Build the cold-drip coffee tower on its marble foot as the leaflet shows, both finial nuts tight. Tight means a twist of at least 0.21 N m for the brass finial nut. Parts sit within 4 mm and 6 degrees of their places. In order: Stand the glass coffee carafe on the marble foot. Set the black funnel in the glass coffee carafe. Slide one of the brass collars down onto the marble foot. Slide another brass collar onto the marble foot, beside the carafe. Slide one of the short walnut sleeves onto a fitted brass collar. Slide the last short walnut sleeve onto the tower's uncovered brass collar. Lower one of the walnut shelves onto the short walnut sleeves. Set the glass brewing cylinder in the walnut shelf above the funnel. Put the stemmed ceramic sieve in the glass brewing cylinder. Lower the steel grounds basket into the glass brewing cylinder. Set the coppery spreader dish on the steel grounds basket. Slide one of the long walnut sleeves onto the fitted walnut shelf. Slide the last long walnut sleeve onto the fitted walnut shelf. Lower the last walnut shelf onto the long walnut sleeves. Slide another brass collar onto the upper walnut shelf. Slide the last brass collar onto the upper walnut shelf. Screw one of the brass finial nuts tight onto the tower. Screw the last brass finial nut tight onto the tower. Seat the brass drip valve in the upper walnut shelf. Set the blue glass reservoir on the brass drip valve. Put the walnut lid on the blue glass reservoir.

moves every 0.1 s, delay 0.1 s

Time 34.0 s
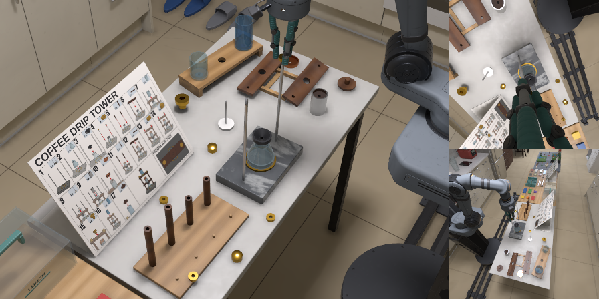C548 R538761559500600500595500469022e595678545

R500507500
R500508500
R500507500500499500500
R500506500500492500500
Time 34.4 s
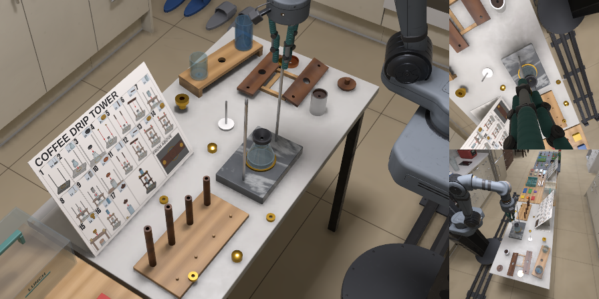C548 R538764559500600500595500469022e594678545

R500504500500485500500
R500503500500481500500
R500503500500483500500
R500503500500497500500
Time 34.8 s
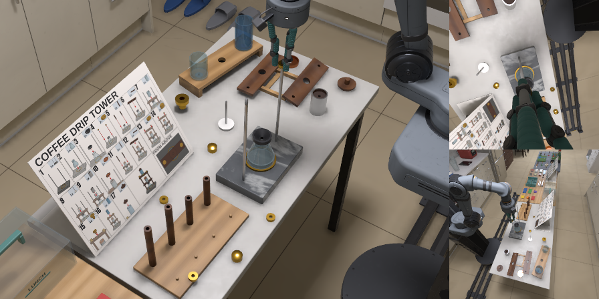C548 R538765559500600500600500491022e594678546

R500503500500512500500
R500503500500519500500
R500503500500518500500
R500502500500511500500
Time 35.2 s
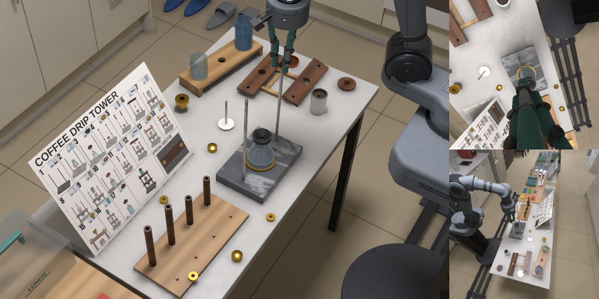C548 R538767559500600500597500475022e593678546

hold
hold
R500500500498500494500
R499500500496500488500
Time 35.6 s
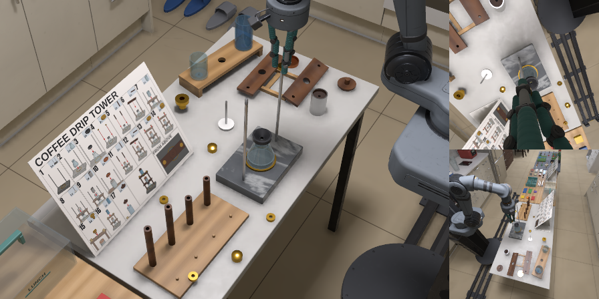C548 R538767559501600500595499469022e593678545

R498501501495500484500
R499501501495500485500
R499501501495500486500
R499501501495500486500
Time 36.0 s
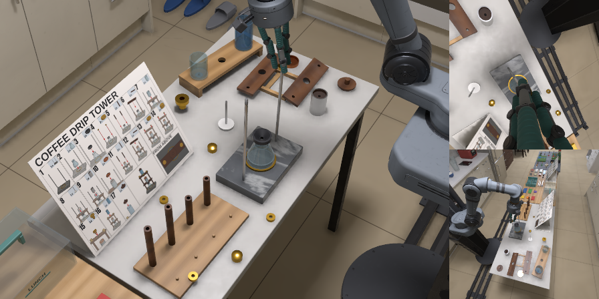C548 R537767559524597492592474469022e577683549

R499501501495500485500
R499502501496500486500
R499507500498500492500
R500514500
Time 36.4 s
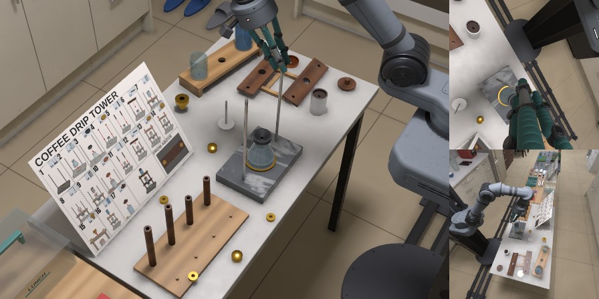C548 R537767559544588485584453472023e561694552

R500525500
R500535500
R500542500
R500545500
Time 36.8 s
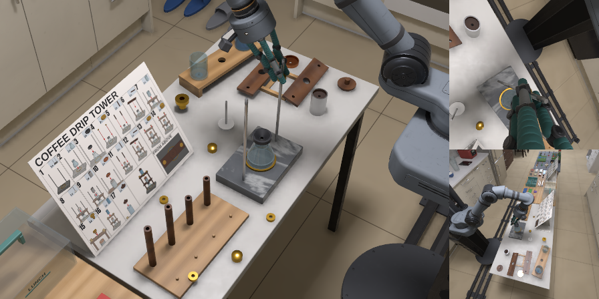C548 R537779559545588486584453472022e559696553

R500546501
R500546501
R500546500
R500546500
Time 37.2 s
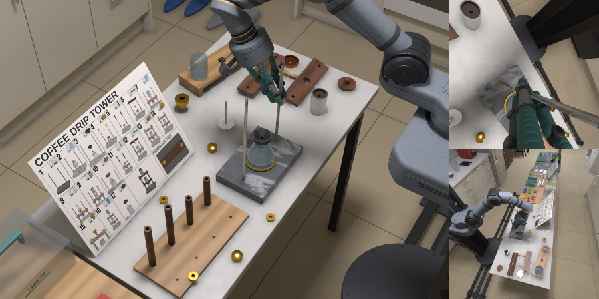C548 R537799559545588485584453472022e554702555

R500546500
R500546500
R500543501
R500540501
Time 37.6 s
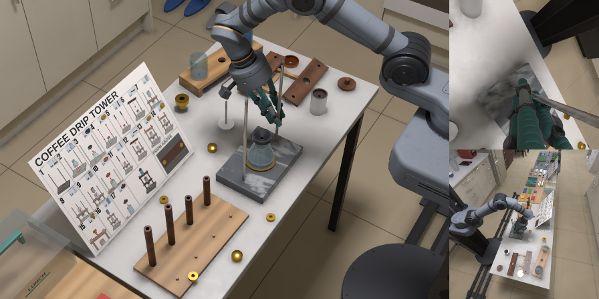C548 R537816559545588485584453472022e547712557

R500532500
R500523500e496518504
R500516501
R500511501
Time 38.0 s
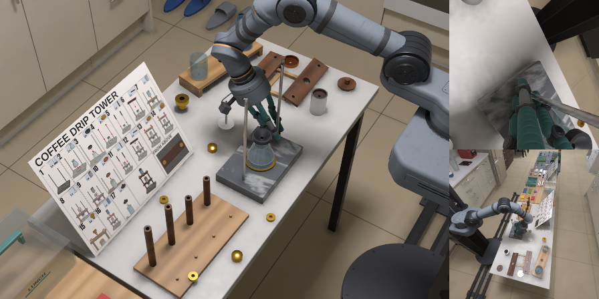C548 R537830559545588486584453472022e543721558

R500507501
hold
hold
R500501500500500500517
hold
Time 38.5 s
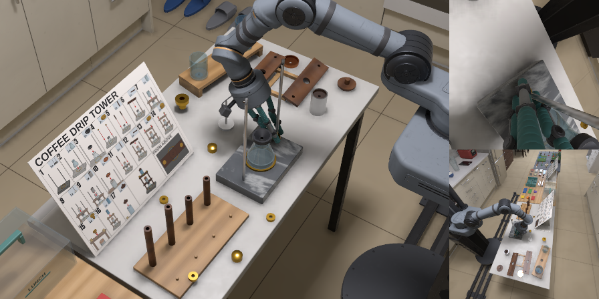C548 R537832559544588485584453472022e543723559

hold
hold
hold
hold
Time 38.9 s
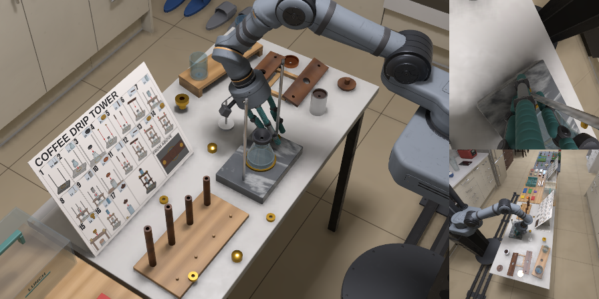C548 R537832559544589485584454472038e543723559

hold
hold
R496496502
R490491504
R484485506
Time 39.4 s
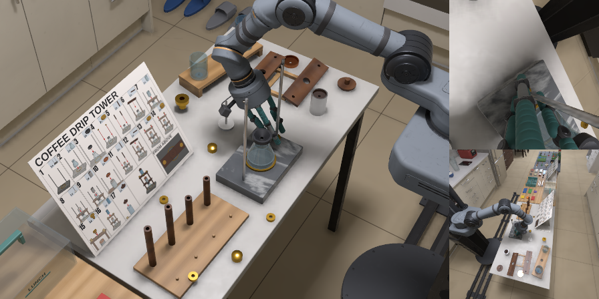C548 R536832559544588485584453472038e543724559

R480480506
R479472506
R480465504
R487460496501500501500
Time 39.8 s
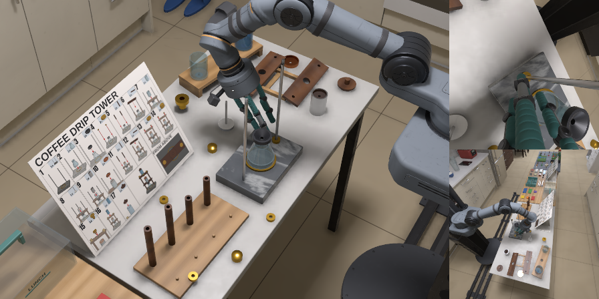C548 R528823562544589485584453472040e542723559

R494457486501500503504
R500454478501499504500
R503453475501499504500
R504453474501500503500
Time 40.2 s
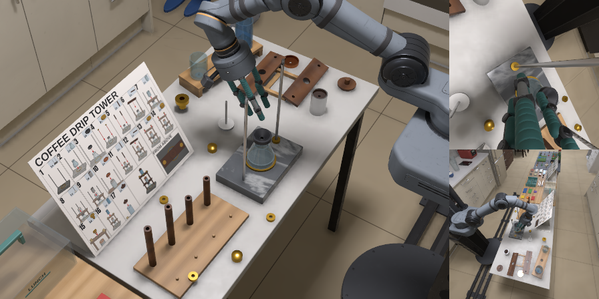C548 R525804557540591487586458472044e546711554

R504453474501500503500
R504453473501500503500
R505453473501500503500
R505454472501500504500
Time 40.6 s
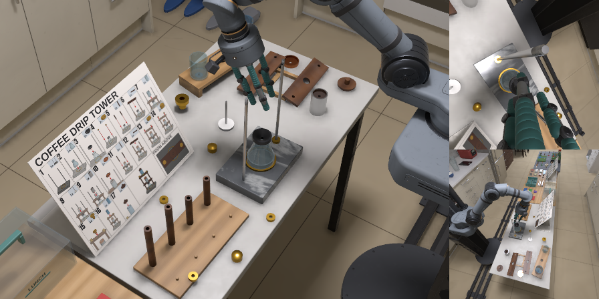C548 R526784546534593489589464471044e557696545

R505456470501500504500
R506464463502500504500
R506475456502500505500
R507489451502500506500
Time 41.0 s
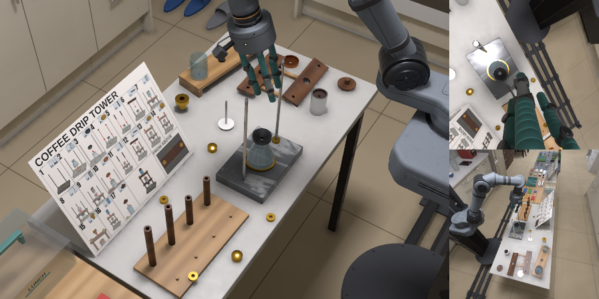C548 R528765532526596491591472470044e568686537

R507503452502500506500
R506519459502500505500
R504533469501500505500
R502544480501500504500
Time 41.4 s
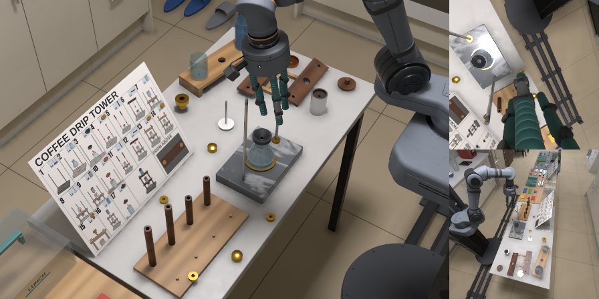C548 R531766512517598495593482469044e575682527

R501549487501501504500
R501552490500501504500
R501553491500500505500
R500553491501500505500e483513491
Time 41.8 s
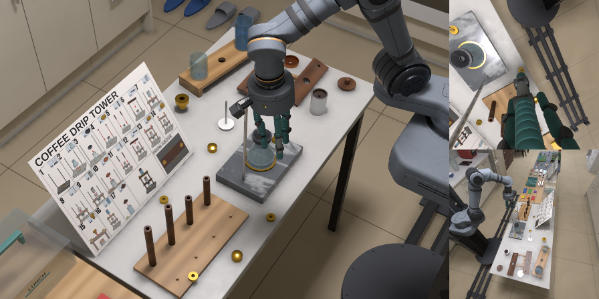C548 R532787505512599497594488468044e572683522

R500553490501500505500
R501553491501500505500
R501553491501500504500
R500549491500500504500
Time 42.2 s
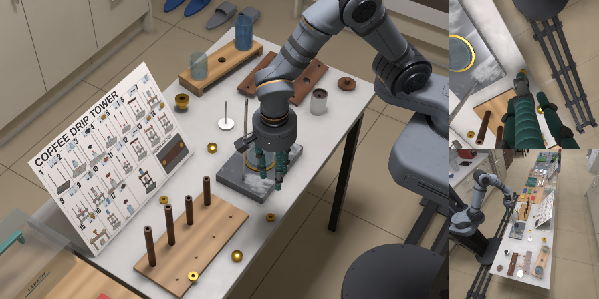C548 R533807501507600499595493468044e563691515

R500543492500500504500
R500531496500500503500
R500519497500500502500
R500509499
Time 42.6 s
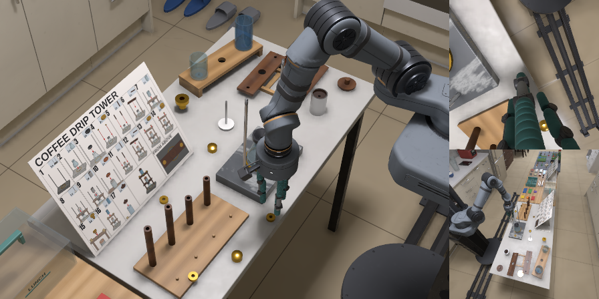C548 R533828497502600500595498468044e554701508

hold
hold
hold
R498507501500500501500
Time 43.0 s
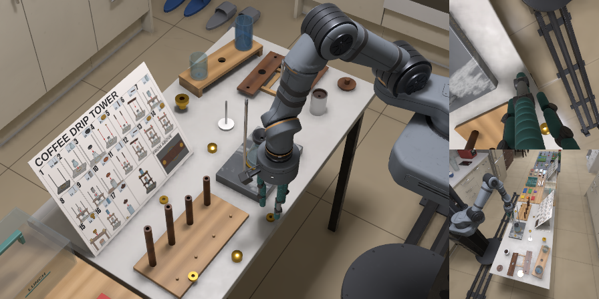C548 R533831497501600500595499468044e554702507

R497514501
R497519501
R497522500
R498520500
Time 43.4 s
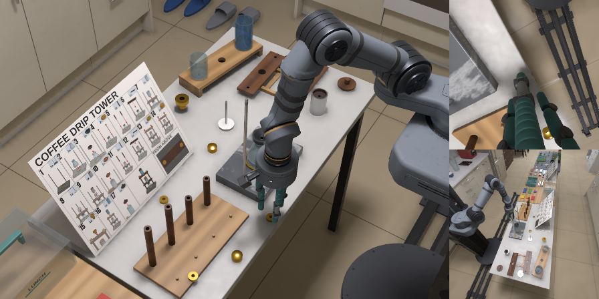C548 R532836497500600500595500468044e551706506

R499515500
R500507500
R501502500
hold
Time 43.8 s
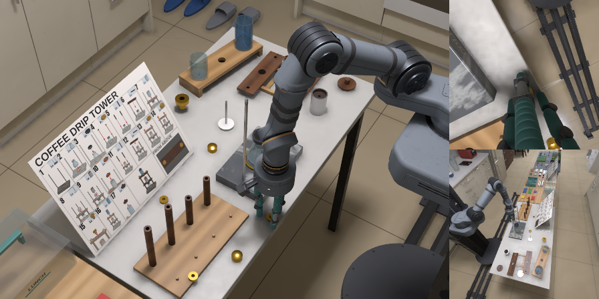C548 R532842497500600500595500468044e547712504

R500501500500499500476
hold
hold
R500501500
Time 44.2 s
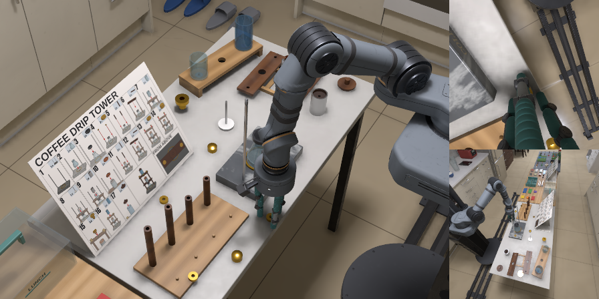C548 R532842497500600500595500469039e547712504

hold
hold
hold
R500494500500501500496
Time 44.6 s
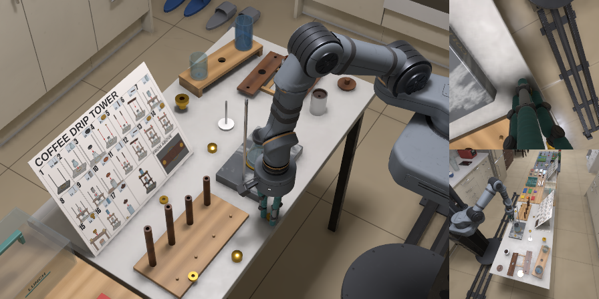C548 R532842497500600500595500469022e547712504

R500488500
R500486500500500500500
R500487500
R500492500
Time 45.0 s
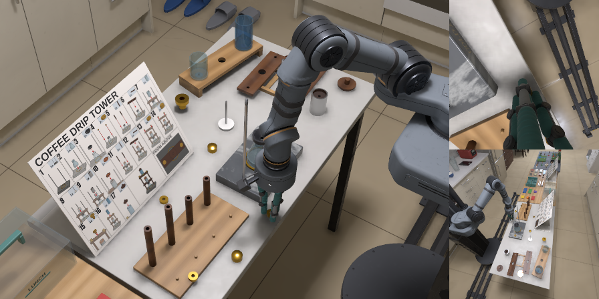C548 R532838497500600500595500468022e549708505

hold
R500500500
hold
R500499500
R500494502500498500500
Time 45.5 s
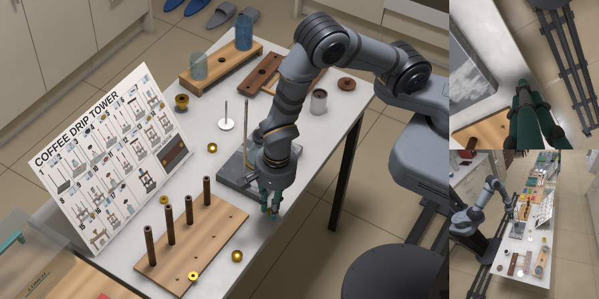C548 R532836497500600500595500469022e550707506

R501487504500496500500
R501475508500493500500
R501463511500490500500
R502454513500487500500
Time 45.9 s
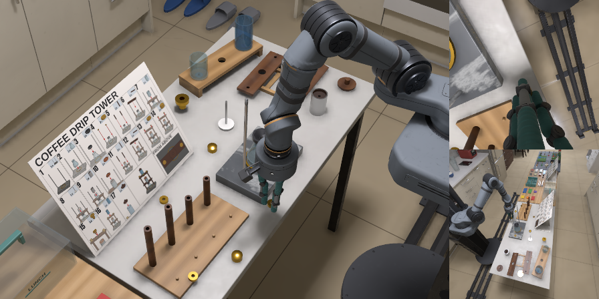C548 R532828500499600500597501476022e554702509

R502450515501485499500
R502448516501485499500
R502448516500485499500
R502448516500485499500
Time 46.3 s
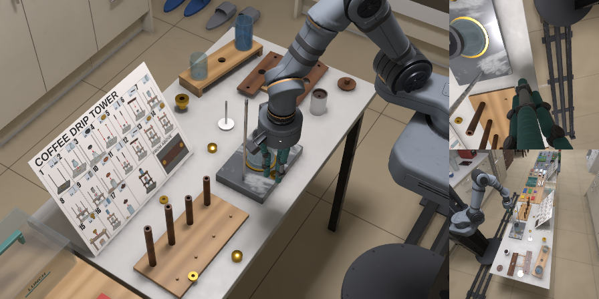C548 R533806506499600500600501498022e567688519

R501447516501485499500
R501447515501485499500
R501448515501485499500
R499449517500484499500
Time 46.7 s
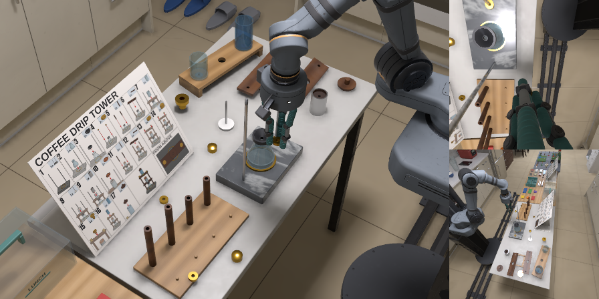C548 R533783513499600500598501521022e582680527

R495451518500483499500
R489458519501482499500
R483466519501481499500
R477474519501481499500
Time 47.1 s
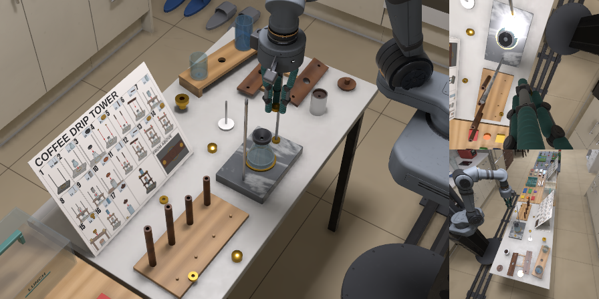C548 R530763521499600500589501546022e588678532

R473481520500481500500
R471487519500481500500
R472491518501483500500
R477495513501488501500
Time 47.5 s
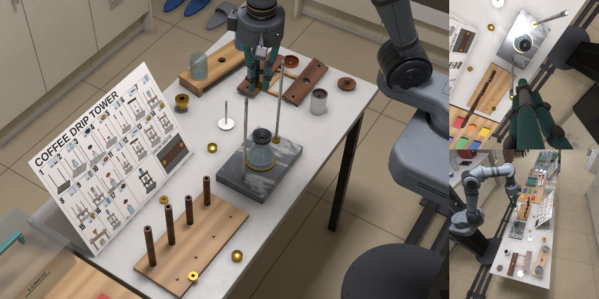C548 R519755529501600500573500569022e579681534

R485498507500492501500
R493499503
hold
hold
